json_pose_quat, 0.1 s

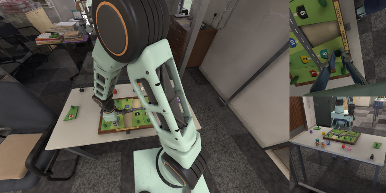R 307 275 785, 2 0 -100, -100 -1 -2, 18. Base. Camera -4 125 1412, 63 -8 -77, -12 -99 0
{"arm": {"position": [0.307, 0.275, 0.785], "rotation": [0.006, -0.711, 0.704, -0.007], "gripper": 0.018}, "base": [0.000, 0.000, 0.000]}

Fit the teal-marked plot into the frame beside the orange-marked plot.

{"arm": {"position": [0.307, 0.276, 0.780], "rotation": [0.002, -0.711, 0.703, -0.004], "gripper": 0.010}}
